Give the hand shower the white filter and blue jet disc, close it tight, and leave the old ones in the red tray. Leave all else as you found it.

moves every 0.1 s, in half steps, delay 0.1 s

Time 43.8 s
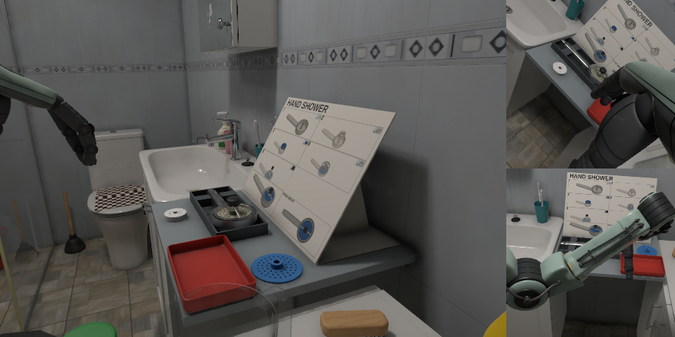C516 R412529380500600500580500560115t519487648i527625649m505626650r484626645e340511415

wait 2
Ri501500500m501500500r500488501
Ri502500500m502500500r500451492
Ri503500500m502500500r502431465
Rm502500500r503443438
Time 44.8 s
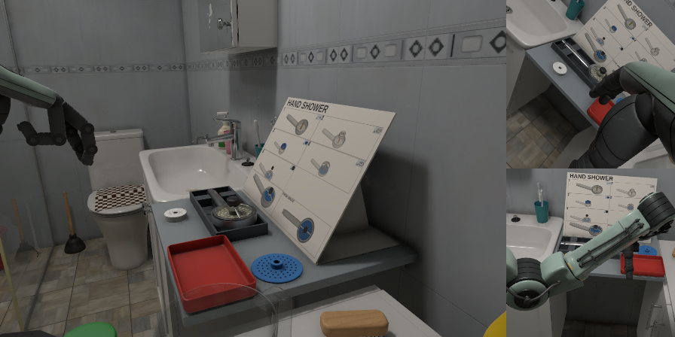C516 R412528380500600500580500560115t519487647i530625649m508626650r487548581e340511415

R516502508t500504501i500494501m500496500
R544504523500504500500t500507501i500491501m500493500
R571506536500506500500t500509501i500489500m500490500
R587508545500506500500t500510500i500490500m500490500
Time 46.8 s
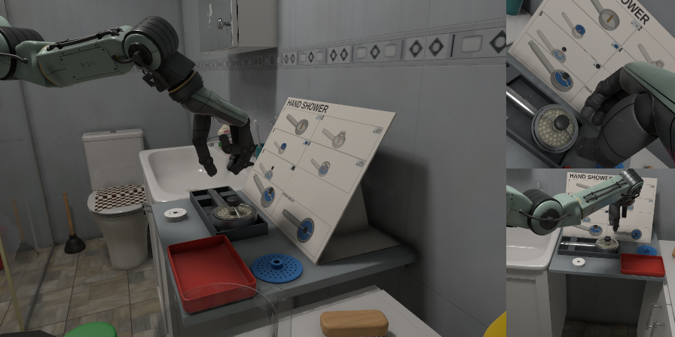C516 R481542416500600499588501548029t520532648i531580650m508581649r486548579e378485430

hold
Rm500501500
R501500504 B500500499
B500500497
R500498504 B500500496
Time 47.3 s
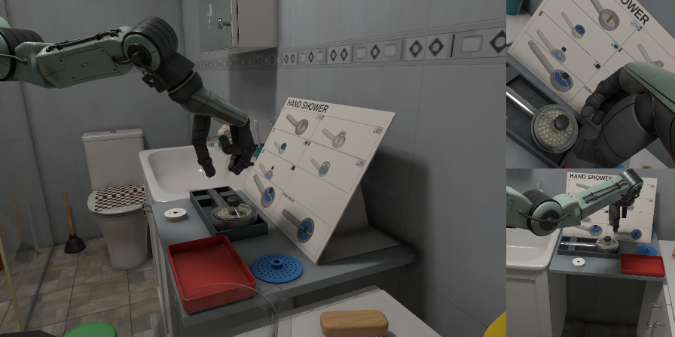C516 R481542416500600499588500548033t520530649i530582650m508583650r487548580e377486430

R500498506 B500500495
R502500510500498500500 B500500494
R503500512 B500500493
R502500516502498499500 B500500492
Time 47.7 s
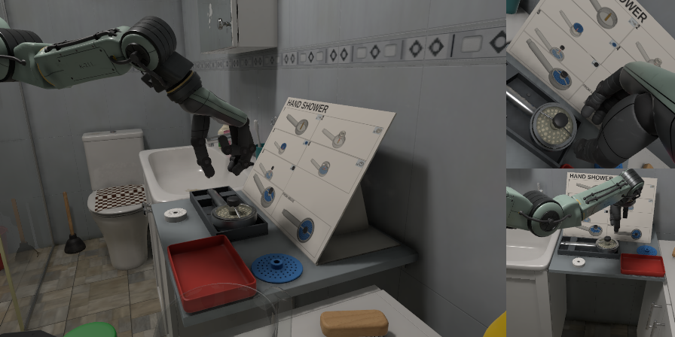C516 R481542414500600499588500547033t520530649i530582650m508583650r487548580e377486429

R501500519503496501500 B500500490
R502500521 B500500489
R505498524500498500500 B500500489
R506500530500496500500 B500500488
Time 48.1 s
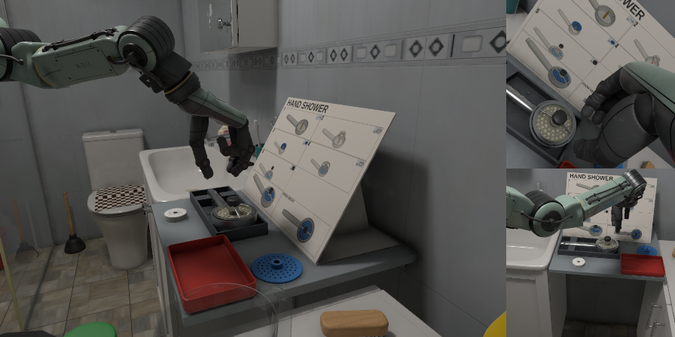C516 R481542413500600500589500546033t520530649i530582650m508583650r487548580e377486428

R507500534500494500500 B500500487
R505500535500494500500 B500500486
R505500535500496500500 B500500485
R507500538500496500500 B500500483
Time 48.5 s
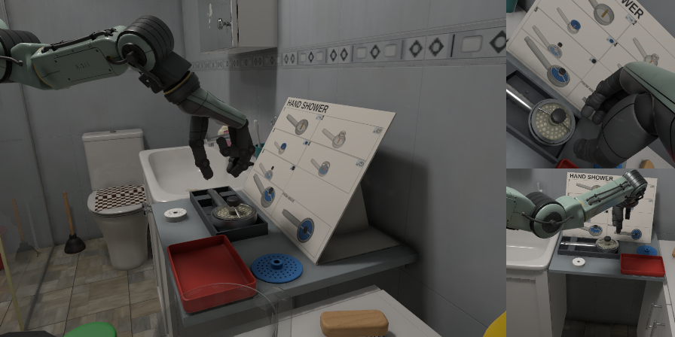C516 R481542412500600500589500546033t520530649i530582650m508583650r487548580e377487428

R508500540500494500500 B500500483
R507500545500492500500 B500500482
R507500549500492500500 B500500481
R509500550500494500500 B500500481
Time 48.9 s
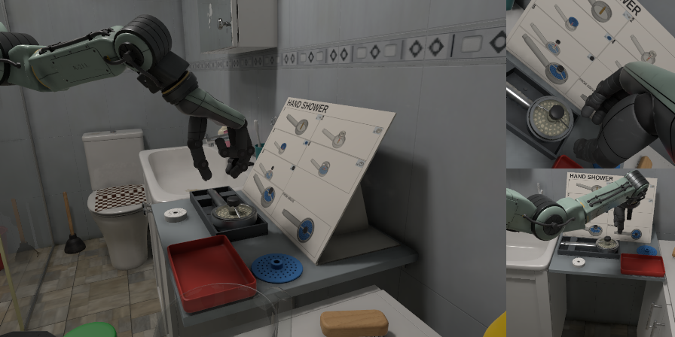C516 R480542410500600500589500545033t520530649i530582650m508583650r487548580e377488427

R510498552500494500500 B500500480
R511498554500492500500 B500500479
R511500554500492500500 B500500479
R510500556500492500500 B500500478
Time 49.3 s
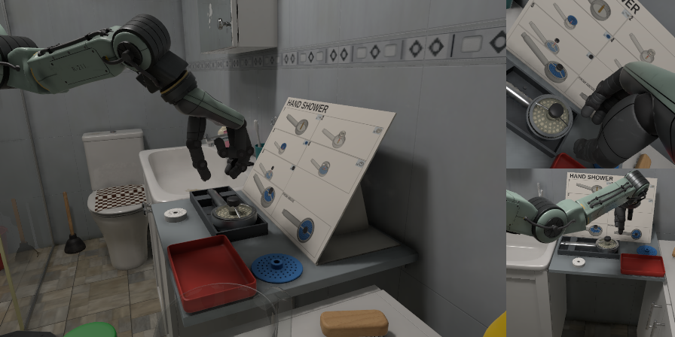C516 R480542409500600500590500545033t520530649i530582650m508583650r487548580e377489426

R511500558500492500500 B500500477
R511500558502492499500 B500500477
R512500562502490499500 B500500477
R511500565500490500500 B500500477
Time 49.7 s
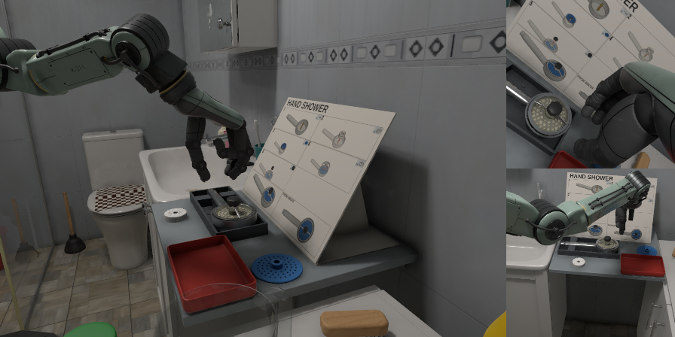C516 R480542408500600500590500544033t520530649i530582650m508583650r487548580e376491425

R512500566500490500500 B500500476
R514500566500490500500 B500500476
R513498564500492500500 B500500476
R512500566500492500500 B500500476
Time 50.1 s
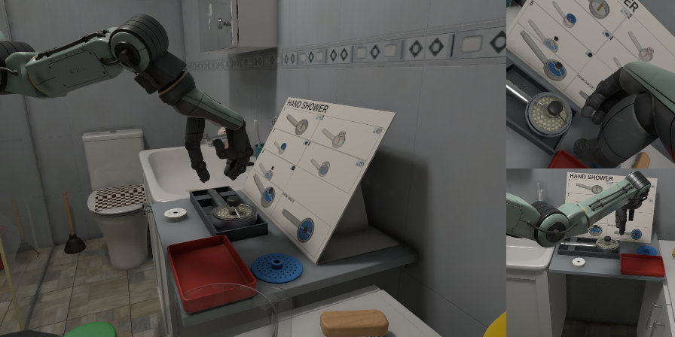C516 R480542408500600500590500544033t520530649i530582650m508583650r487548580e376492424

R512500566502490499500 B500500475
R514500566502490499500 B500500475
R514500566500490500500 B500500475
R512500568500490500500 B500500476
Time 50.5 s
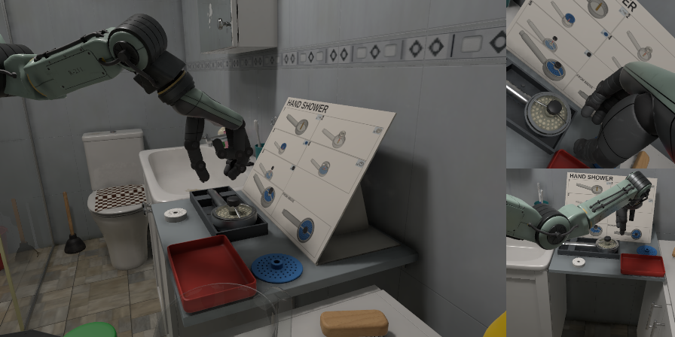C516 R480542407500600500590500544033t520530649i530582650m508583650r487548580e376493424

R513500570500490500500 B500500476
R514500568500490500500 B500500476
R514498566500490500500 B500500476
R514498566502490499500 B500500476
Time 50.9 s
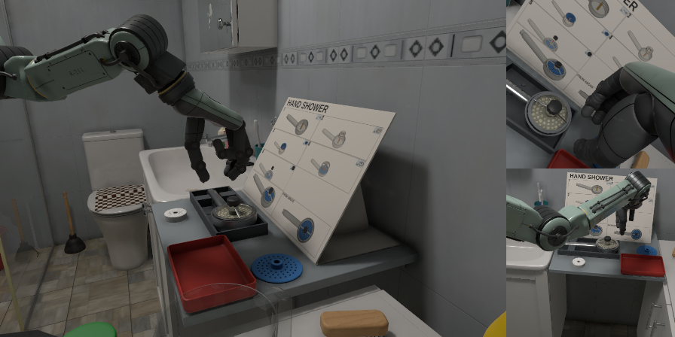C516 R480542408500600499590500544033t520530649i530582650m508583650r487548580e376494423

R512500566502490499500 B500500477
R512500566500492500500 B500500477
R514500566500492500500 B500500478
R513500564500490500500 B500500478
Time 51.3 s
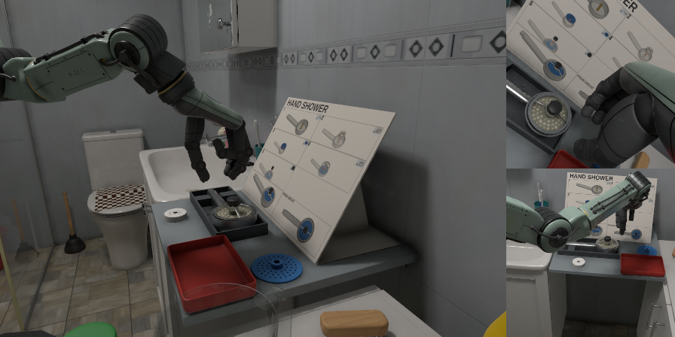C516 R480542408500600500590500544033t520530649i530582650m508583650r487548580e376495423

R512500562500490500500 B500500479
R511500560502492499500 B500500479
R511500558502492499500 B500500480
R510500556500492500500 B500500480
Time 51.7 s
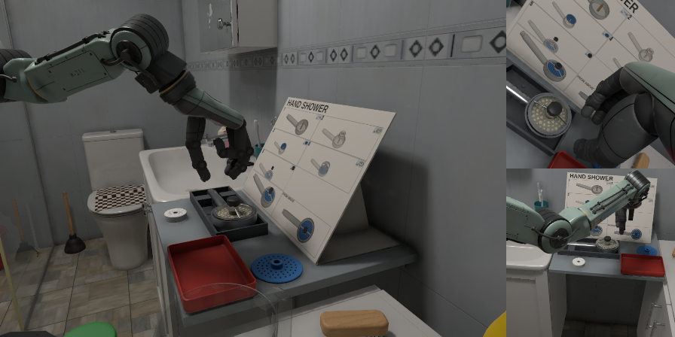C516 R480542408500600500590500544033t520530649i530582650m508583650r487548580e375496422

R512500556500492500500 B500500481
R511500554500492500500 B500500482
R510498552500492500500 B500500483
R509500550500492500500 B500500484
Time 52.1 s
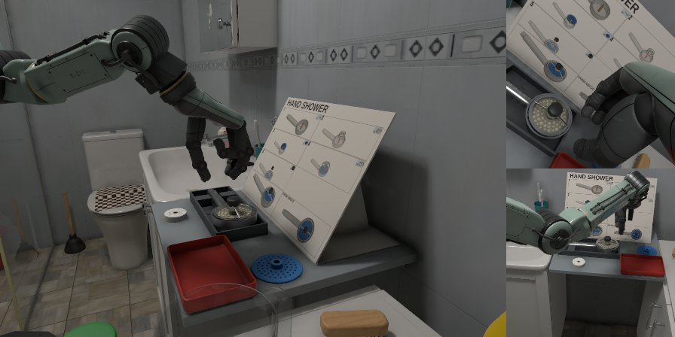C516 R480542409500600499590500544033t520530649i530582650m508583650r487548580e375496422

R509500548502494499500 B500500485
R507500545502494499500 B500500486
R508500542500494500500 B500500487
R508500540501494502500 B500500488
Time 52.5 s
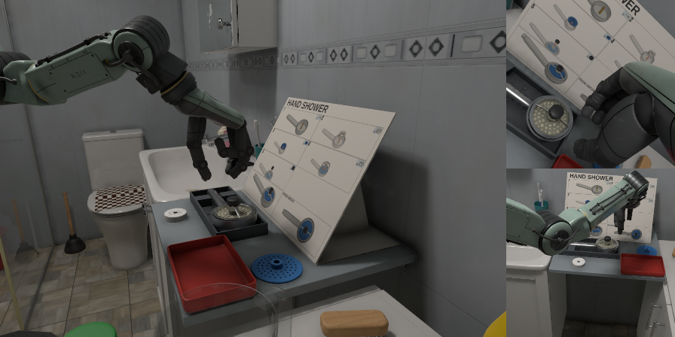C516 R480542410500600500589500545033t520530649i530582650m508583650r487548580e375497422

R507500538500494500500 B500500489
R507498534500494500500 B500500490
R506500530500496500500 B500500491
R505500528500496500500 B500500492
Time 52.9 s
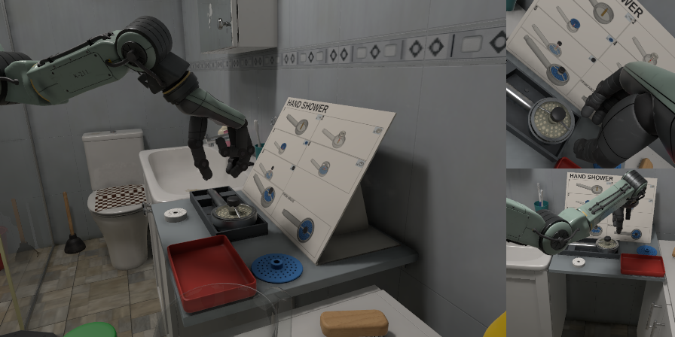C516 R480542412500600500589500546033t520530649i530582650m508583650r487548580e376497422

R503500525 B500500493
R505498522500498500500 B500500494
R504500520500496500500 B500500495
R502500516 B500500496
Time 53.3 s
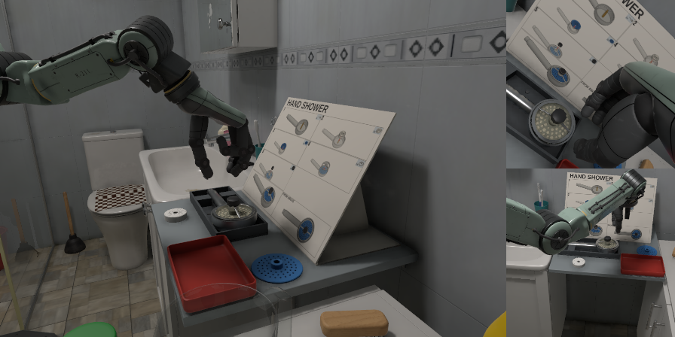C516 R481542413500600500589500546033t520530649i530582650m508583650r487548580e376497423

R503500512
R503500512500498500500
R501500513
R497500510 B501500500
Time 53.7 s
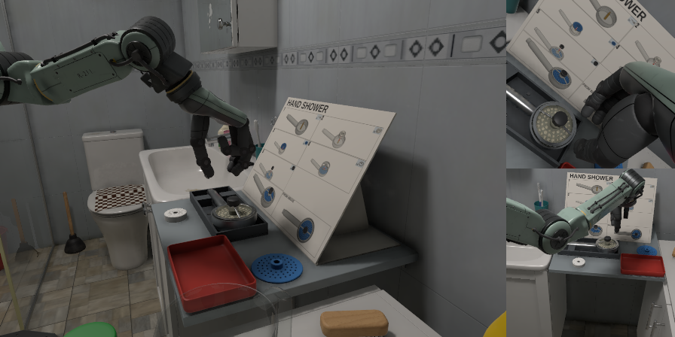C516 R481542414500600500588500547033t520530649i530582650m508583650r487548580e376497423

R494500507 B503500500
R493500505 B504500500
R491502504 B505500500
R487502501 B507500500
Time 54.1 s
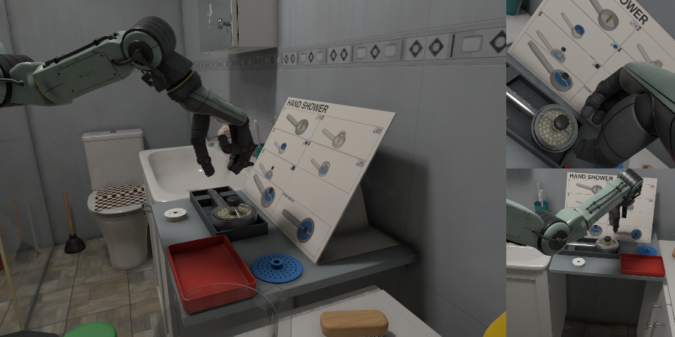C516 R481542416500600499588500547033t520530649i530582650m508583650r487548580e376498424

R486498502 B508500500
R482500503 B509500500
R479502502 B510500500
R479500502 B511500500
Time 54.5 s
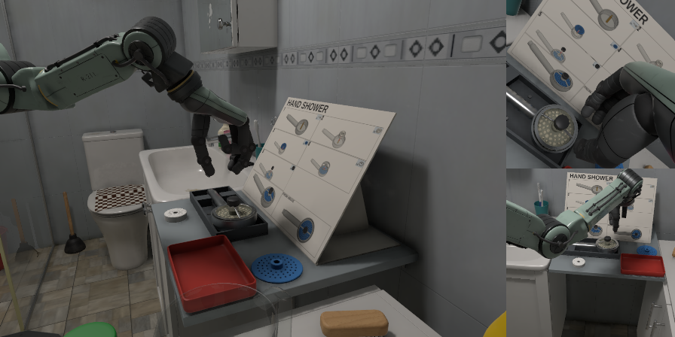C516 R481542416500600499588500547033t520530649i530582650m508583650r487548580e376502424

R475500503 B512500500
R474500504 B514500500
R474500504 B514500500
R474502504 B514500500
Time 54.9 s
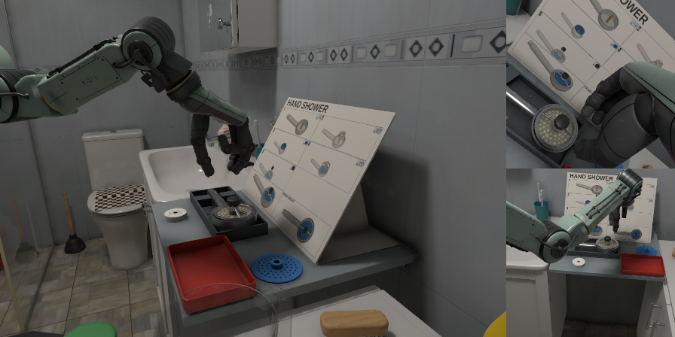C516 R481542416500600499588500547033t520530649i530582650m508583650r487548580e378506424

R469502504 B515500500
R467500505 B516500500
R468500506 B516500500
R470500506 B516500500
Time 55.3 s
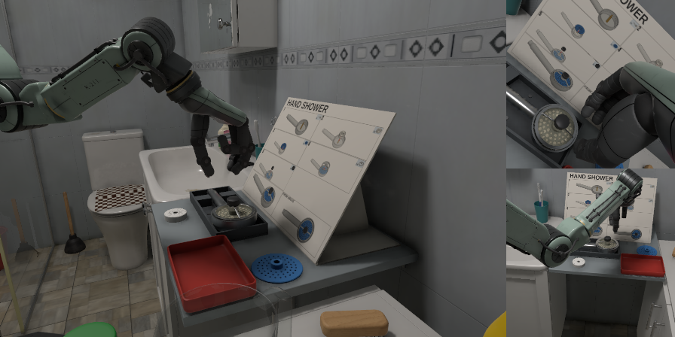C516 R481542416500600499588500547033t520530649i530582650m508583650r487548580e379511424

R467502505 B517500500
R467500505 B517500500
R468500506 B517500500
R470500506 B516500500
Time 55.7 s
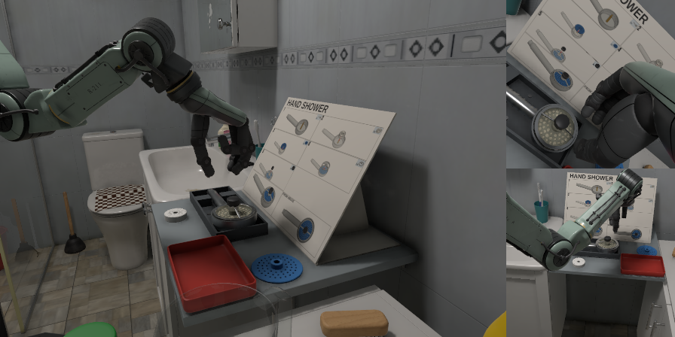C516 R481542416500600499588500547033t520530649i530582650m508583650r487548580e381515425

R467500505 B516500500
R467500505 B516500500
R472500505 B515500500
R472502505 B514500500
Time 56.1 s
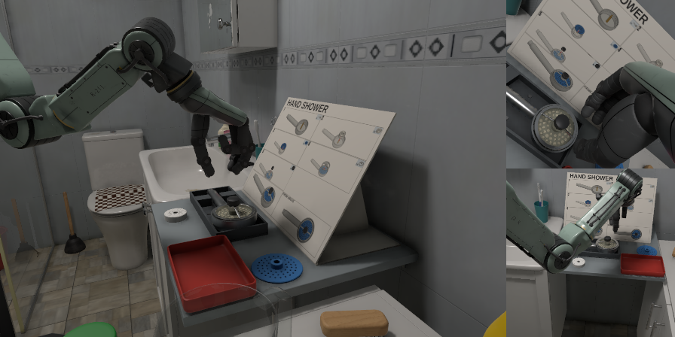C516 R481542416500600499588500547033t520530649i530582650m508583650r487548580e382519425

R472500505 B514500500
R474498504 B514500500
R475500503 B513500500
R477502503 B511500500
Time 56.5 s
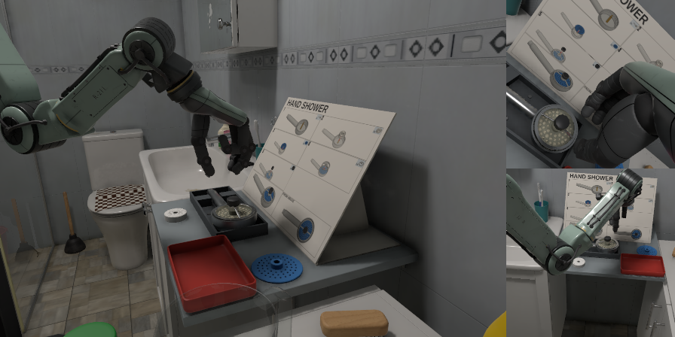C516 R481542416500600499588500547033t520530649i530582650m508583650r487548580e384522425

R479500502 B510500500
R482498503 B509500500
R484498504 B508500500
R486502503 B507500500
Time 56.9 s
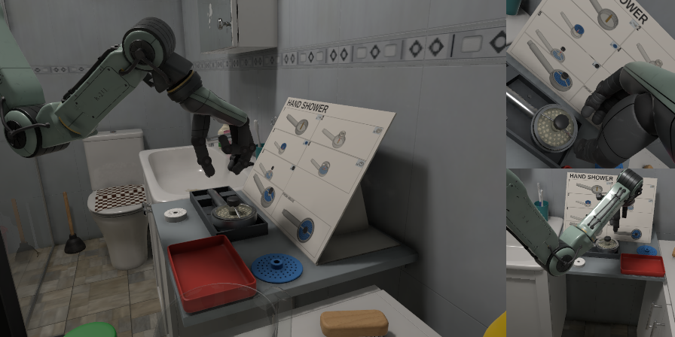C516 R481542416500600499588500547033t520530649i530582650m508583650r487548580e385524425

R490502502 B506500500
R492500501 B505500500
R494498500
R496498500 B502500500
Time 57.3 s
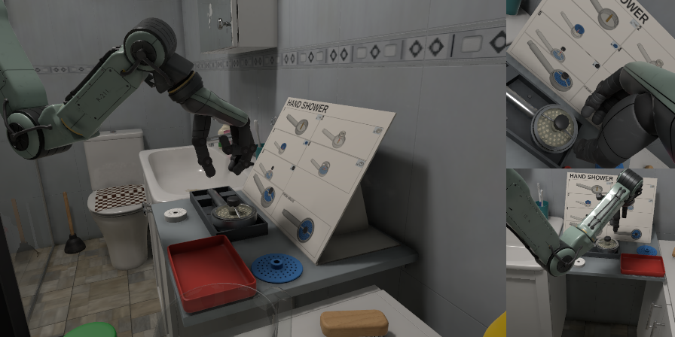C516 R481542416500600500588500547033t520530649i530582650m508583650r487548580e386525425

hold
hold
hold
hold
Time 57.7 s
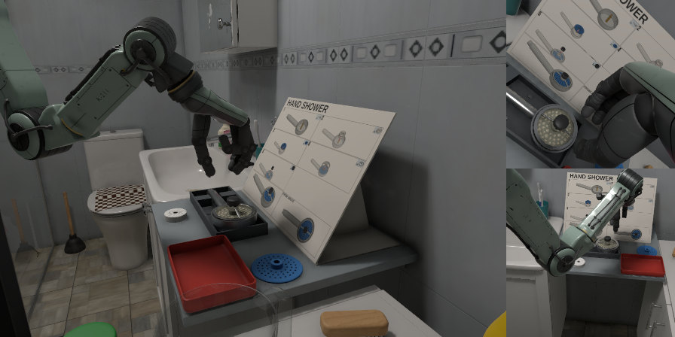C516 R481542416500600500588500547033t520530649i530582650m508583650r487548580e386525425

hold
R500502500
Re494490502
Re491480504
Re487474505
Re487474505
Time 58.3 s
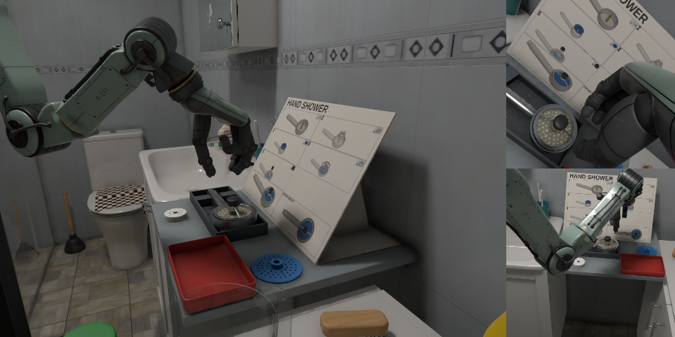C516 R481542416500600500588500547033t520530649i530582650m508583650r487548580e385522426

Re489476504
R500498500e491480504
Re494488502
hold
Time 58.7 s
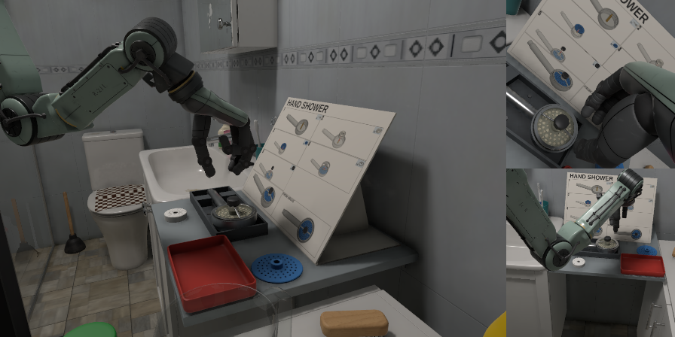C516 R481542416500600500588500547033t520530649i530582650m508583650r487548580e383517427

hold
hold
hold
R504500500 B499500500
R510500498 B496500500
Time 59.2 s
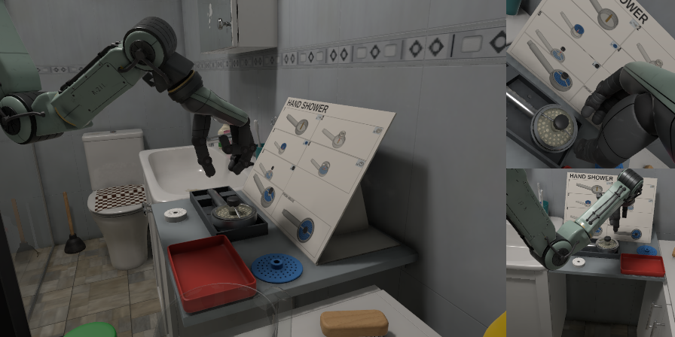C516 R481542416500600500588500547033t520530649i530582650m508583650r487548580e383517427

R514500498 B492500500
R516498498 B490500500
R516496498 B490500500
R512498497 B492500500
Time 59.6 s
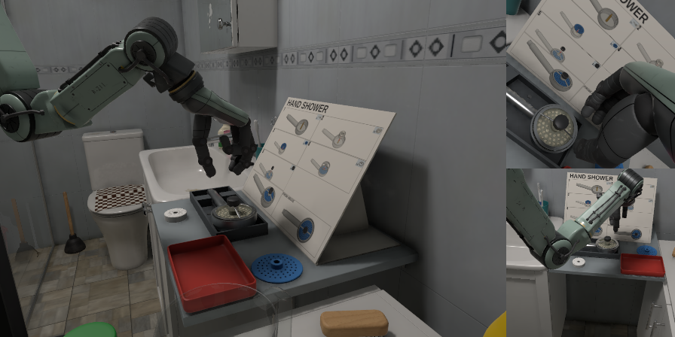C516 R481542416500600500588500547033t520530649i530582650m508583650r487548580e383515426

R508500499
hold
hold
hold
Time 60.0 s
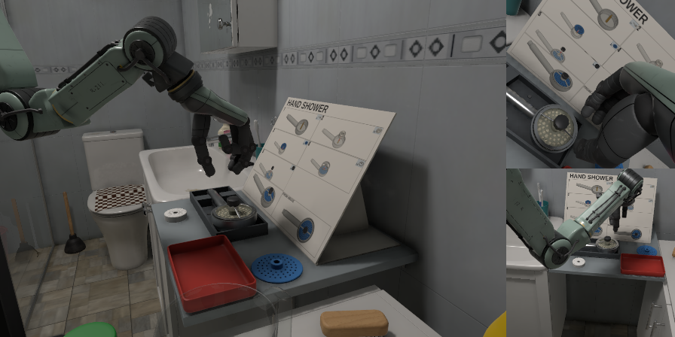C516 R481542416500600500588500547033t520530649i530582650m508583650r487548580e382515426

hold
R499502503500518500500
R502508506500540500500
R503510507500554500500
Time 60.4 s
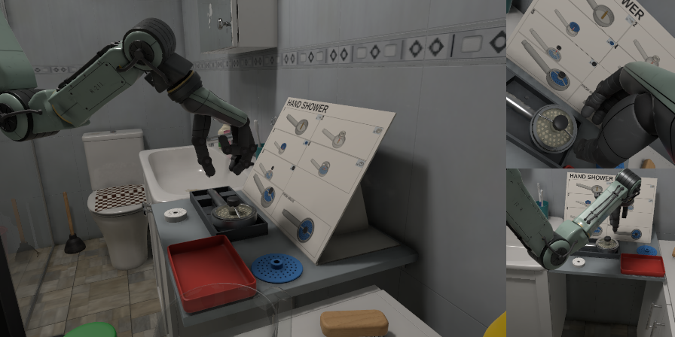C516 R481542416500600500592500538033t520530649i530582650m508583650r487548580e381515427

R504512509500562500500
R503512507500568500500
R503512507499568498500
R504512509497568499500
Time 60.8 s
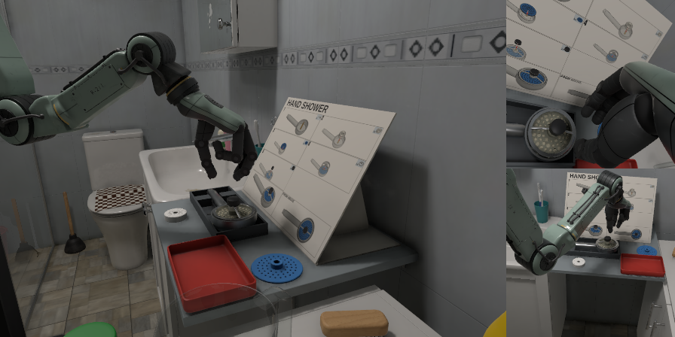C516 R482545418499600501600501491033t520530649i530582650m508583650r487548580e375519433

R504514509498568501500
R504512509498568501500
R504512509497568499500
R504512509497566499500
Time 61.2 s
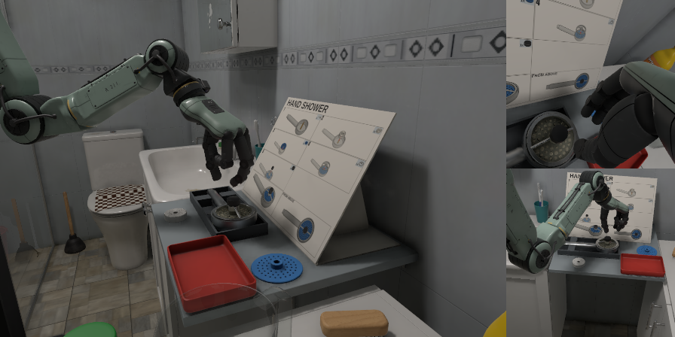C516 R483548420500600501582501443033t520530649i530582650m508583650r487548580e374519439

R503512507498566501500
R503512507498568501500
R504512509500568500500
R504512509501568502500
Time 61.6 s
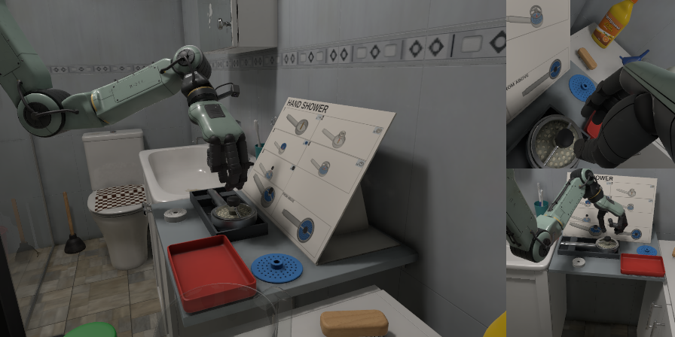C516 R484551421501600500543500410033t520530649i530582650m508583650r487548580e382516444

R504512509499566503500
R503512507499564503500
R503510507501560502500
R502508506501550502500
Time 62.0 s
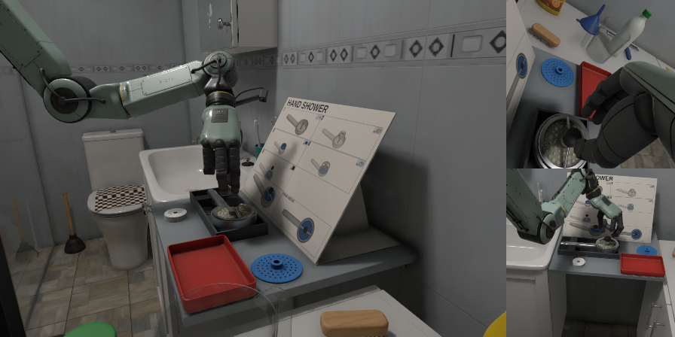C516 R484554423500600500494500400033t520530649i530582650m508583650r487548580e395509447

R502506506501540502500
R501504504500530500500
R501502502500520500500
R501500502501510502500
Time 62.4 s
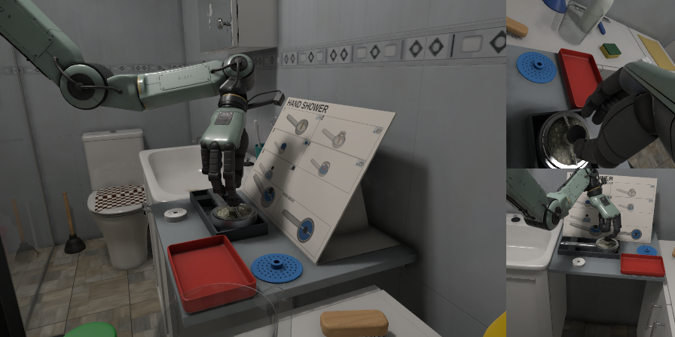C516 R485555424500600500466500406033t520530649i530582650m508583650r487548580e405502448

R500500500
R500500500500500500500
hold
R500502500m500499500
R500514500500506500500
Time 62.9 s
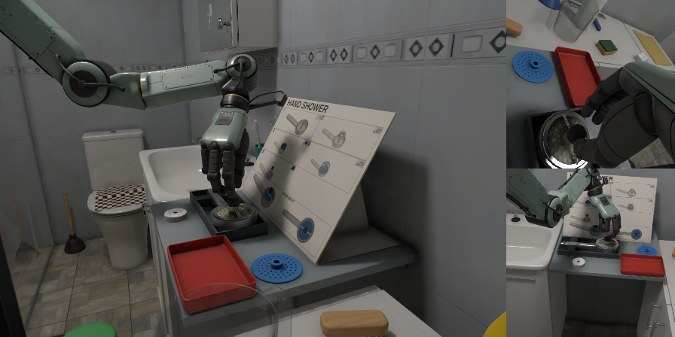C516 R485555424500600500464500407033t520530649i530582650m508583650r487548580e406501448

R501526497500512500500
R501522497500520500500
R500514500500528500500
R500510500500530500500
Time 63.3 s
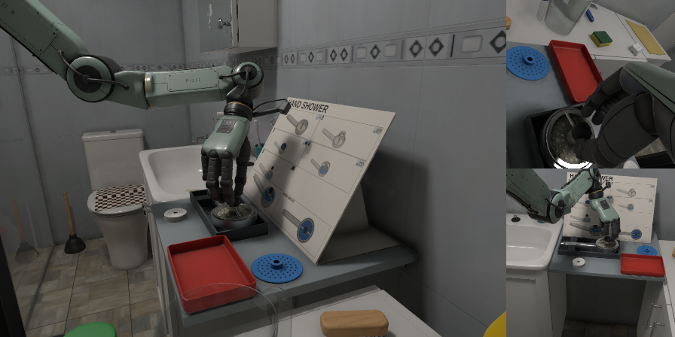C516 R485560424500600500453500412033t520530649i530582650m508582650r487548580e409498448

R500510500500530500500
R500508500500530500500
R500508500500528500500
R500508500502524499500
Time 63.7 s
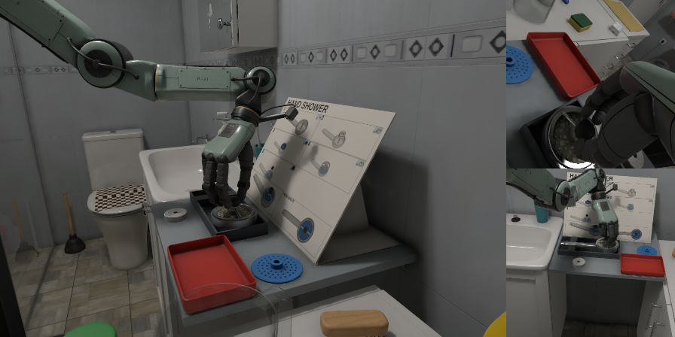C516 R485562424500600500433500425033t520530649i530582650m508582650r487548580e417491447

R500504500502518499500
R500502500
hold
hold
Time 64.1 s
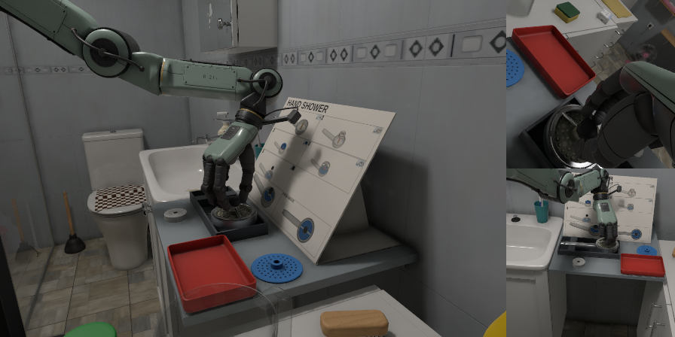C516 R485563424500600500426500433033t520530649i530582650m508582650r487548580e421485446

hold
Rt500503500i500495500m500496500
Rt500505500i500493500m500495500
Ri500493500m500495500
R500500500500498500500t500499500i500493500m500494500
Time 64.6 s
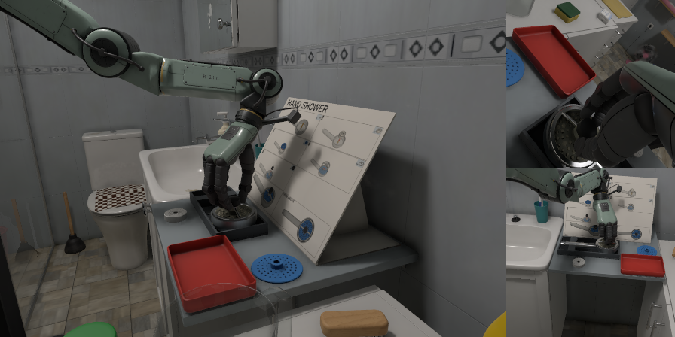C516 R485563424500600500426500433026t520532649i530577651m508578650r487548580e421485446

R500500500500494500500t500499500i500498499m500495500
R500500500500490500500m500494500
R500500500500482500500t500505499i500495499m500499499
R500500500500470500500t501512498i499491499m500497498r500500497
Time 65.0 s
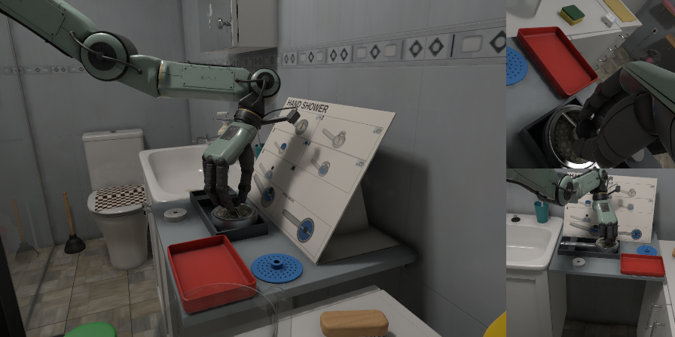C516 R485563424500600500430500428024t520531649i531575650m508573651r487548580e420487446

R500500500500454500500t501517495i499489497m500494496r500500496
R500500500500444500500t501518495i498488496m500493497
R499500503499440498500t501518495r500500496
R498500501499432498500
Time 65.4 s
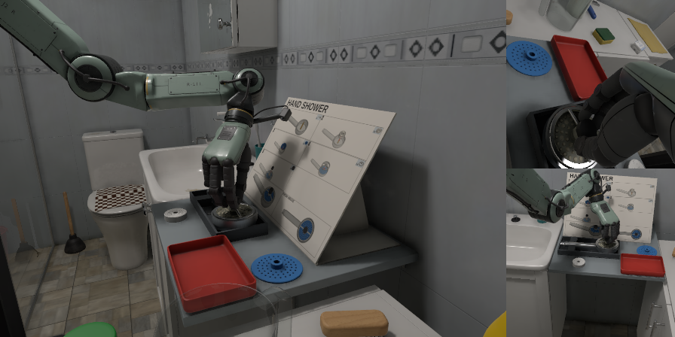C516 R485563424500600501460501408020t520533648i531573651m508572649r487548576e410498447

R500500500499424498500r500500497
R500500500500422500500r500501497
R498500501500420500500
R498500501499420498500r500501497
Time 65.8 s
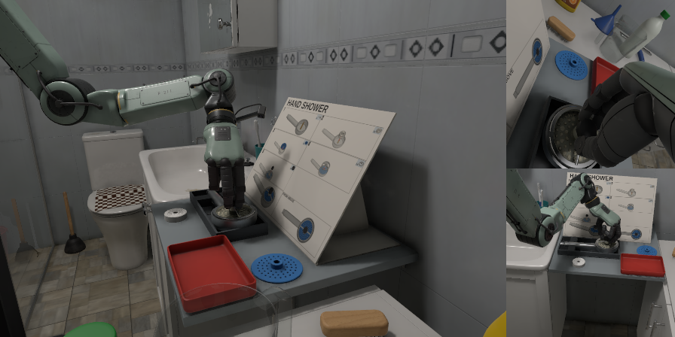C516 R485563424499600500517501401020t520533648i531573651m508572649r487549572e393511447

R498500501501424497500
R501500502501428497500r500501497
R501500502501430497500
R498500501502434499500
